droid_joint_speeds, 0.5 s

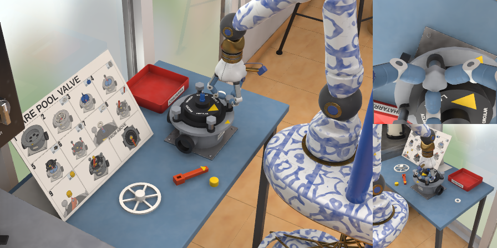R joints 3 5 3 130 0 45 -80, 381 0 128, 0 0 -100, 16 99 0, 24, tips 0 -20 132, 17 11 132, -18 8 132. Torso joints 489. Base. Camera -188 1262 1195, 38 -66 -64, -87 -49 0

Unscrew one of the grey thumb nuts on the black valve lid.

[0.14, 0.00, 0.14, 0.00, -0.02, 0.00, -2.21, 0.94, 0.000, 0.000, 0.000, 0.003, -0.001, 0.002, 0.000, 0.000, 0.000, 0.000, 0.000, 0.000, 0.000]
